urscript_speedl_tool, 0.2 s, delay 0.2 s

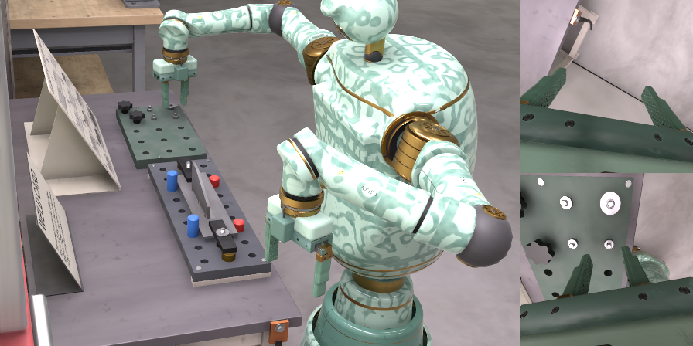R -174 888 2067, 0 100 0, 85 0 53, 43. L 107 769 1120, 1 100 0, 62 0 -79, 110. Base. Camera 965, 3 47 88, 100 -6 0

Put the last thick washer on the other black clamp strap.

speedl(in_tool([0.071, 0.029, 0.024, 0.01, 0.01, -0.03]), a=5) # right
rq_move(156) # right
speedl(in_tool([0.000, 0.000, 0.000, 0.00, 0.00, 0.00]), a=5) # left
rq_move(0) # left
set_base([0.000, 0.000, 0.00])
